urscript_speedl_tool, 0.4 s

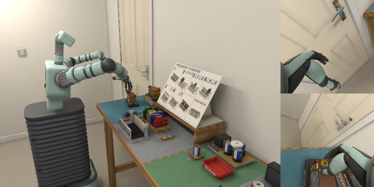R -111 560 1659, 0 100 0, 48 0 88, 20, tips 13 22 105, 18 56 106, 3 54 106. L -316 511 2158, 0 100 0, -91 0 -41, 66, tips 13 0 104, 18 -78 105, 3 -79 106. Base. Camera 658, -1 33 94, 100 2 0

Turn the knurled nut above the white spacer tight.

speedl(in_tool([0.000, 0.000, 0.000, 0.00, 0.00, 0.38]), a=5) # right
rq_move(244) # right
set_thumb([0.005, 0.045, -0.012]) # right
set_index([0.000, -0.014, -0.007]) # right
set_middle([0.000, -0.003, -0.004]) # right
speedl(in_tool([0.000, 0.000, 0.000, 0.00, 0.00, 0.00]), a=5) # left
rq_move(47) # left
set_thumb([0.000, 0.000, 0.000]) # left
set_index([0.000, 0.000, 0.000]) # left
set_middle([0.000, 0.000, 0.000]) # left
set_base([0.000, 0.000, 0.000])
